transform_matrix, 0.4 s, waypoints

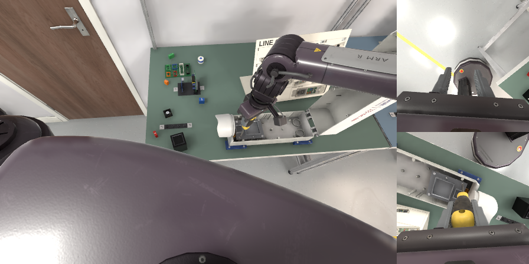R 447 -50 1047, 0 0 -100, -78 63 0, 31. L 108 539 1054, -1 0 -100, 87 -50 0, 44. Base. Head 20 66. Camera 109 23 1601, 38 14 -91, 34 -94 0
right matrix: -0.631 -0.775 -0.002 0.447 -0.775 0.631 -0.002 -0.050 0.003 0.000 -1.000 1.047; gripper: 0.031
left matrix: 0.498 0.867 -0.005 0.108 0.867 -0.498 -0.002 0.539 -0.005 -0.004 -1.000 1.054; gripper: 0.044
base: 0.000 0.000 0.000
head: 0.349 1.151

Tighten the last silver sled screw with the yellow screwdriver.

right matrix: -0.927 -0.376 -0.004 0.447 -0.376 0.927 -0.003 -0.051 0.005 -0.001 -1.000 1.044; gripper: 0.000
left matrix: 0.498 0.867 -0.006 0.108 0.867 -0.498 -0.002 0.539 -0.004 -0.004 -1.000 1.054
